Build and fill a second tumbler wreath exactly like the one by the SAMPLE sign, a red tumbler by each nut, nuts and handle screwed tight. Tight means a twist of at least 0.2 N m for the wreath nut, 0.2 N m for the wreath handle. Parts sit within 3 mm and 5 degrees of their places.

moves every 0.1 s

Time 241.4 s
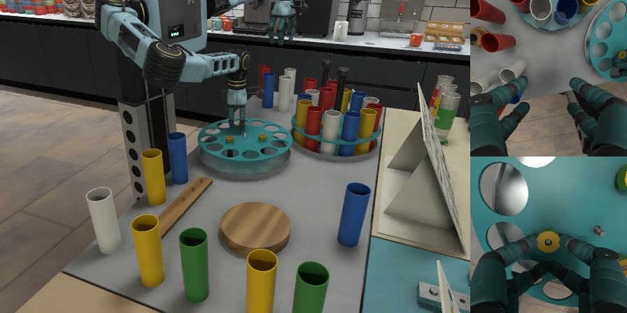C530 R502627526500600500489500401020t518482630i519518631m481505627r481494627e456561466 L542567580500600500440500420050t519533631i519467631m481467631r481533631e533527654

R504500510500571500500m500486492e500520511
R506499509500571500500t500517493i500473487r500514492
R508499508500571500500
R509500506500571500500
R510500504500571500500
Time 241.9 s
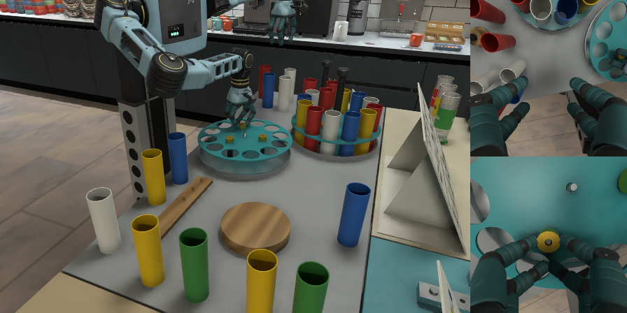C530 R505627530500600500410499457020t518482630i519518631m481505627r481494627e456568471 L542567580500600500440500420050t519533631i519467631m481467631r481533631e533527654

R510500501500571500500
R510499499500571499500
R510499497500571499500
R509499494500571499500t500516494m500487493r500513493
R508500492500571500500
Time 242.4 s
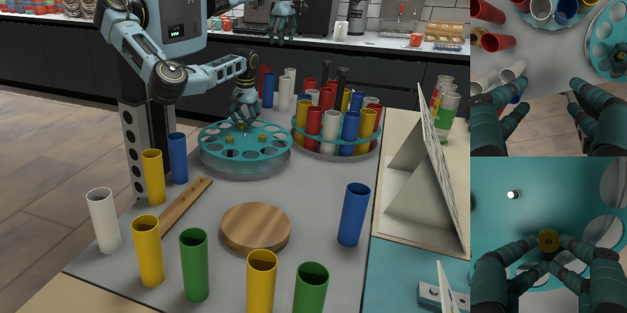C530 R509628529500600500416500555020t518482630i519518631m481505627r481494627e455575475 L542567580500600500440500420050t519533631i519467631m481467631r481533631e533527654

R506500491500571500500
R504500490500571500500
R502499489500571500500
R500500489500568500500
R499500492500549500500
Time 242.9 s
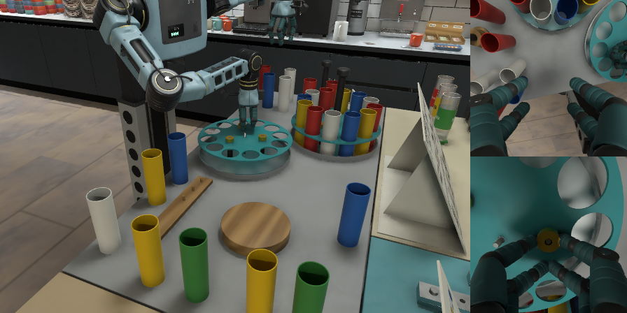C530 R511628526500600501502499600020t518482630i519518631m481505627r481494627e452581478 L542567580500600500440500420050t519533631i519467631m481467631r481533631e533527654

hold
R499499498499509500500
hold
hold
hold
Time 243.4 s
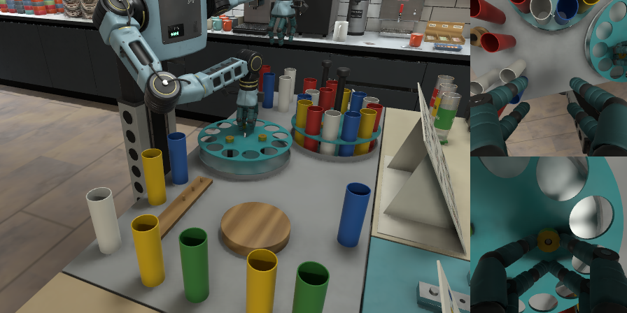C530 R511628524500600500526500597021t518481631i519518631m481506627r481494627e451583479 L542567580500600500440500420050t519533631i519467631m481467631r481533631e533527654

Rt500508498i500486495m500493497r500507497
Rt499500500i500500499m500501500r500501500
Rt500498500i500502500m500502500r500498500
Rt500496500i500504500m500504500r500496500
Rt500492500i500507500m500513501r500487501
Rt500493500i500508500m500515503r500485503
Rt500497500i500504500m500514503r500486503
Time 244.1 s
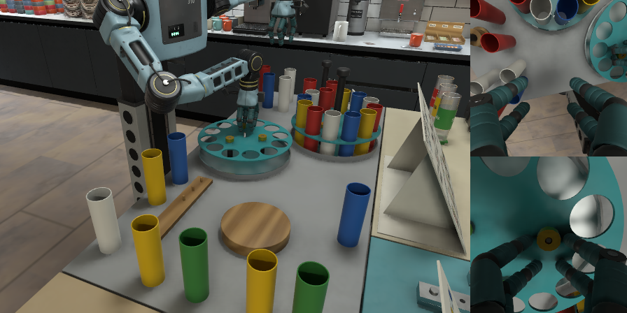C530 R511628524500600500526500597037t518473631i519527631m481519629r481482629e451583479 L542567580500600500440500420050t519533631i519467631m481467631r481533631e533527654

Rm500509502r500491502
R499500502500488500500r500494501
R499500505500467500500m500503501
R499500509500448500500
R498499510500437499500
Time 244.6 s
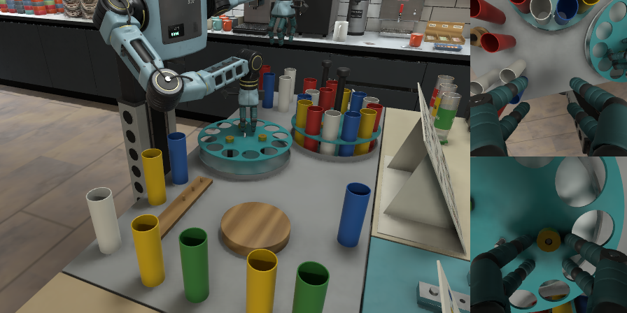C530 R511628526500600500497500600037t518474631i519527631m481526631r481474631e452581478 L542567580500600500440500420050t519533631i519467631m481467631r481533631e533527654

R496499510500433499500m500501500
R493499509500432500500
R491499508500431500500e506488494
R490500507500432500500
R489500505500432500500
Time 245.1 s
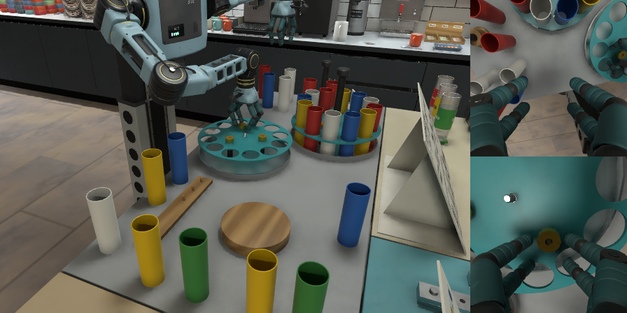C530 R509628530500600500411500546037t518474631i519527631m481527631r481474631e455575475 L542567580500600500440500420050t519533631i519467631m481467631r481533631e533527654

R488500503500432500500
R488499500500432500500
R488499499500432500500
R489499497500432500500
R489499495500431500500
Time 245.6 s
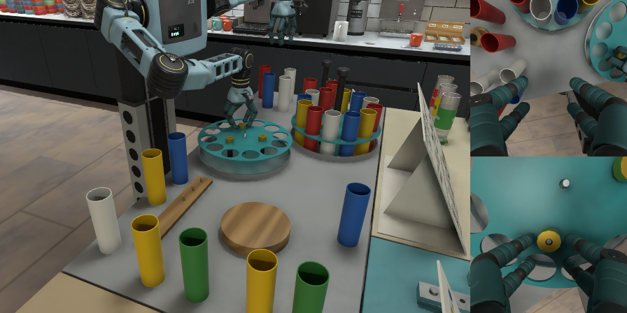C530 R504628530500600500412500452037t518474631i519527631m481527631r481474631e456568471 L542567580500600500440500420050t519533631i519467631m481467631r481533631e533527654

R490500492500431500500
R492499491500431500500
R494499490500432500500
R496499490500432500500
R497500490500432500500
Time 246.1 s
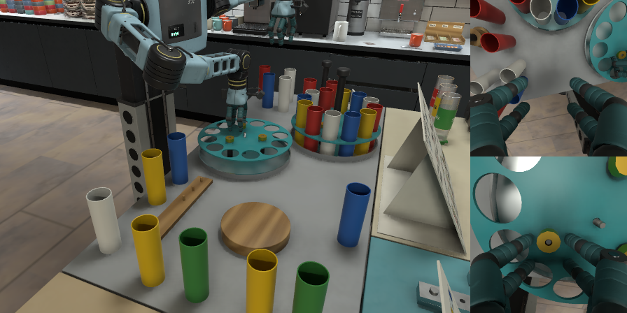C530 R502628526500600500492500400037t518474631i519527631m481527631r481474631e456561466 L542567580500600500440500420050t519533631i519467631m481467631r481533631e533527654

R500500489500432500500
R502500489500432500500
R504499490500432500500
R505499491500432500500
R507499493500431499500
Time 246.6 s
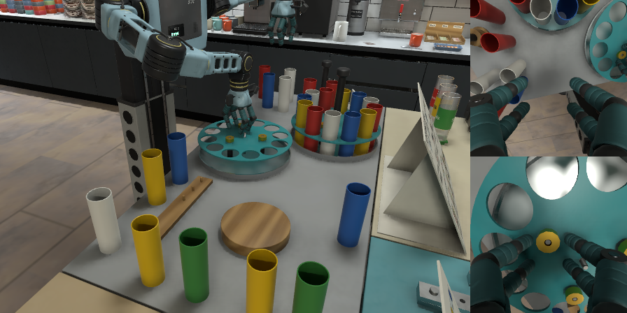C530 R504628522500600500578500438037t518474631i519527631m481527631r481474631e457555464 L542567580500600500440500420050t519533631i519467631m481467631r481533631e533527654

R508500495500431499500
R509499497500431499500
R509499499500432500500
R510499500500432500500
R507500502500444500500
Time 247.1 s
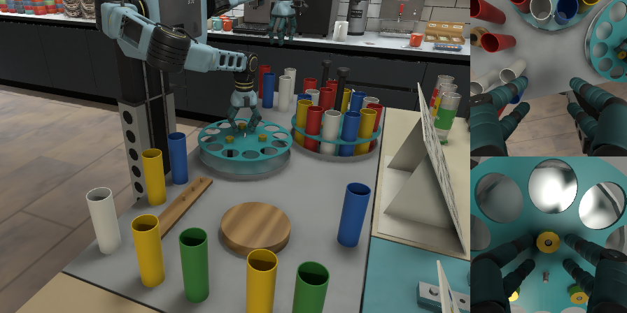C530 R507628521500600500598500521037t518474631i519527631m481527631r481474631e460551466 L542567580500600500440500420050t519533631i519467631m481467631r481533631e533527654

R505499501500464499500
R501499501
hold
hold
hold
Rt501505500i500494500m500494500r500505500
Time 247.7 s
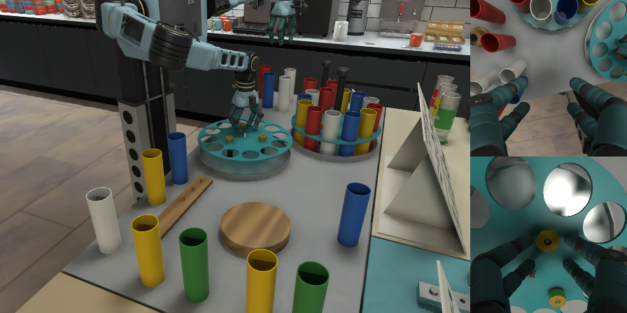C530 R509627522500600500586500550037t518474631i519527631m481526631r481474631e461550467 L542567580500600500440500420050t519533631i519467631m481467631r481533631e533527654

Ri500496500m500496500r500503500
Rt500508498i500488497m500487497r500512497
Rt500503500i500496500m500496500r500503500
Rt500499501i500496501m500496501r500503501
Ri500503501m500498501r500501502
Rr500503501
Rt500504499i500494498m500495498r500504499
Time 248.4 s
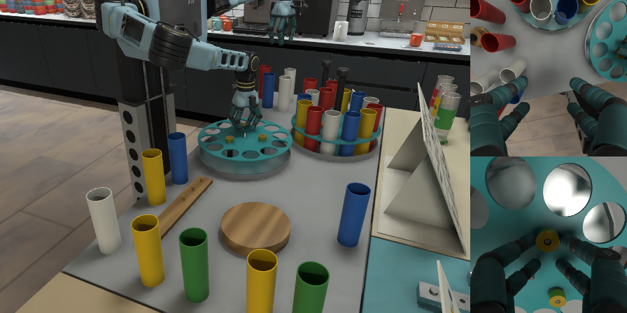C530 R509628522500600500586500550027t519478631i519521631m481517631r481482631e461550467 L542567580500600500440500420050t519533631i519467631m481467631r481533631e533527654

Rt500516495i500476491m500479491r500520491
Rt500525488i500463480m500466480r500533480
R498500500500504500500t500527486i500461476m500467478r500533478
R495500498500522500500t500525488i500463479m500476484r500524485
R492499498500543500500t500523490i500465481m500479487r500522487
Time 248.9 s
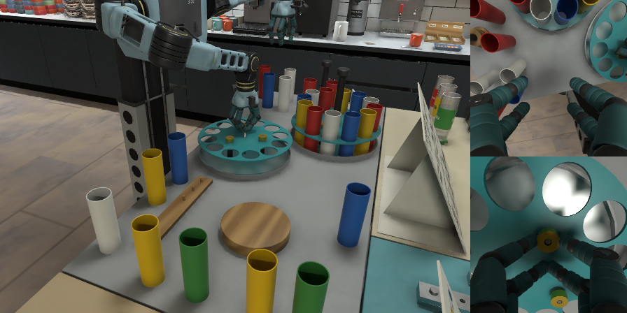C530 R509628521500600500589500545019t519482630i519517630m481504626r481494626e460550466 L542567580500600500440500420050t519533631i519467631m481467631r481533631e533527654

R489499498500560501500t500522491i500467482m500480488r500520488
R488499500500567501500t500521491i500468483m500481488r500519489
R488499502500569500500t500520492i500469484m500483489r500518490
R488500504500570500500t500519492i500471485m500484490r500516491
R489500506500570500500t500518493i500471486m500485491
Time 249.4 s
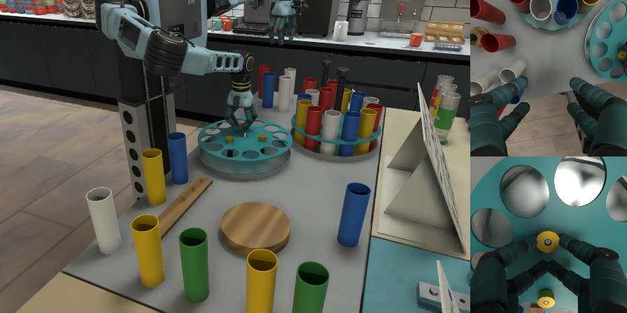C530 R505628521500600500594500466020t519482630i519517630m481504627r481494627e457553464 L542567580500600500440500420050t519533631i519467631m481467631r481533631e533527654

R491500508501570500500i500472487r500515492
R493500509501570500500t500517493m500486492
R495500511501570500500i500473487r500514492
R497499511500569501500
R499499511500569501500
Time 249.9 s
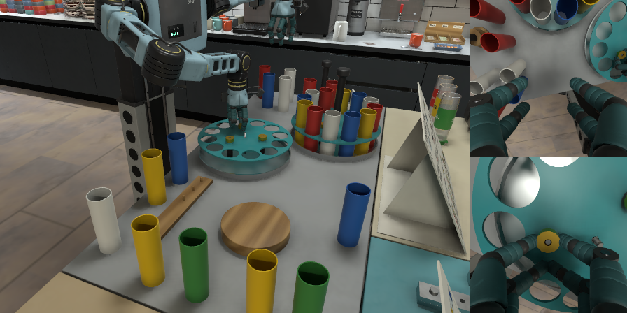C530 R502628525500600500512500401020t518482630i519517631m481504627r481493627e456559465 L542567580500600500440500420050t519533631i519467631m481467631r481533631e533527654

R501500511500569500500
R503500511500570500500
R505500510501570499500
R507500508501570500500
R509499506501569500500t500516494m500487493r500514493
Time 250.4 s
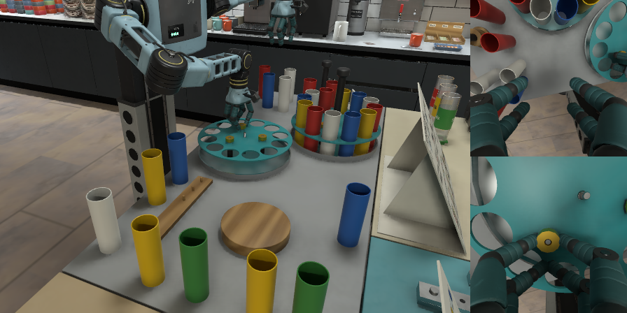C530 R503628529500600500430500429020t518482630i519517631m481504627r481493627e456566469 L542567580500600500440500420050t519533631i519467631m481467631r481533631e533527654

R510499504500569500500
R510500502500569500500e499518512
R511500500500570500500e497519512
R511500497500570500500i500474488r500513493
R510499495500570499500m500487493
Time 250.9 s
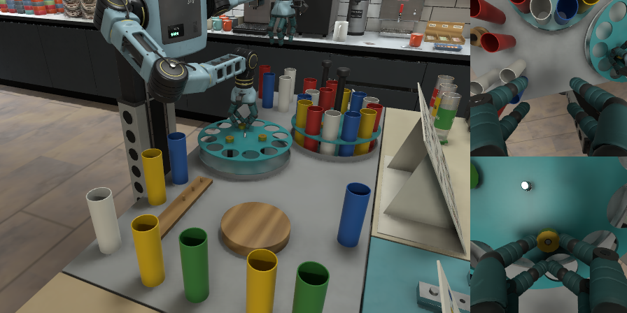C530 R508628530499600501405499530020t518482630i519517631m481504627r481493627e456573474 L542567580500600500440500420050t519533631i519467631m481467631r481533631e533527654

R508500493499569499500t500515494
R507500492499569500500i499474488m500488493
R505500490500569500500
R503500489500570500500
R501500488500570500500
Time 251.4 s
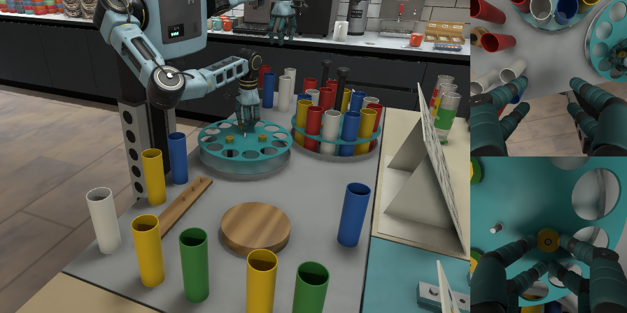C530 R511628527500600500473499596020t518482630i519518631m481504627r481493627e453579477 L542567580500600500440500420050t519533631i519467631m481467631r481533631e533527654

R499500489500566500500
R498500492500547500500
hold
R499499498499509500500
hold
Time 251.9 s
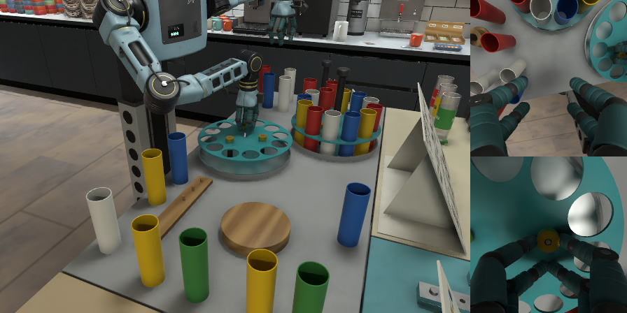C530 R511628524500600501533499594020t518482630i519518631m481504627r481493627e450583479 L542567580500600500440500420050t519533631i519467631m481467631r481533631e533527654

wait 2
Rt500507498i499486495m500494497r500506497
Rt500499500i500499500m500501500r500501500
Rt500498500i500502500m500502500r500498500
Rt500496500i500504500m500504500r500496500
Rt500492500i500508500m500514502r500487502
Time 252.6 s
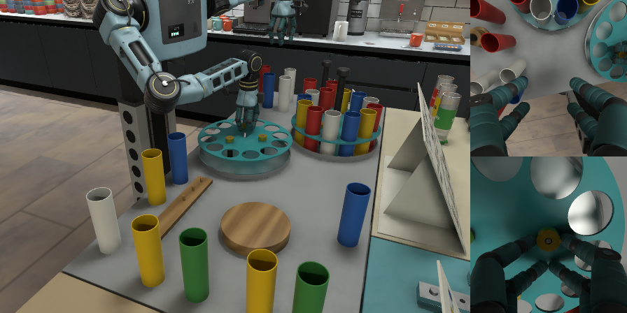C530 R511628524500600500534500594026t518479631i519520631m481507627r481491628e450583479 L542567580500600500440500420050t519533631i519467631m481467631r481533631e533527654

Ri500508499m500516502r500485502
Rt500497501i500505500m500515503r500487503
Ri500501500r500491502
R499500502500488499500t500501500m500505501
R500500505500467499500
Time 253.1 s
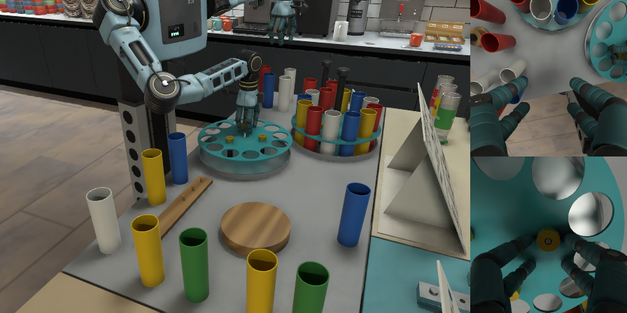C530 R511628524500600500528500596037t518473631i519527631m481525631r481475631e450583479 L542567580500600500440500420050t519533631i519467631m481467631r481533631e533527654

R499500508500448499500m500502500
R498500510500436500500r500499500
R496499511500433500500
R495499510500432500500
R493499509500432500500
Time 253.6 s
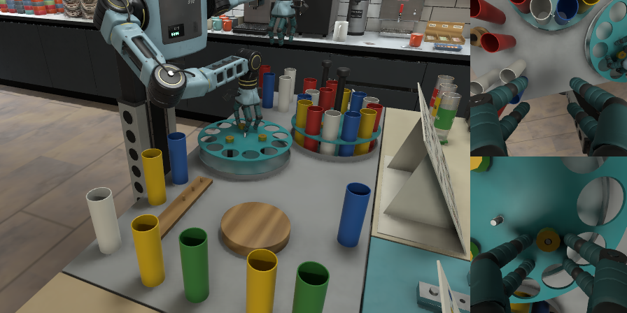C530 R511628528500600500451500587037t518473631i519526631m481526631r481474631e454577476 L542567580500600500440500420050t519533631i519467631m481467631r481533631e533527654

R491499507500432500500
R489499505500432500500
R488500504500432500500
R488500502500431500500
R488500499500431500500
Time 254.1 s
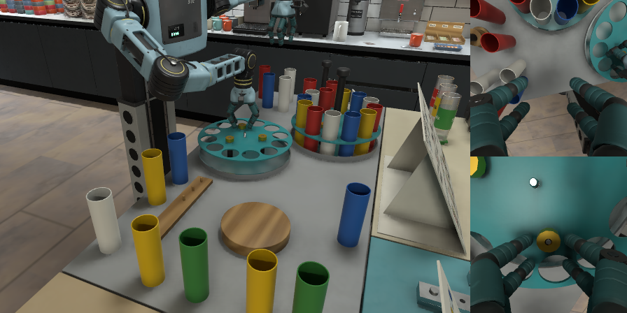C530 R506628530500600500400500497037t518473631i519526631m481526631r481474631e456571473 L542567580500600500440500420050t519533631i519467631m481467631r481533631e533527654

R489499497500432500500
R489499495500432500500
R490499494500432500500
R491499492500432500500
R493499491500432500500
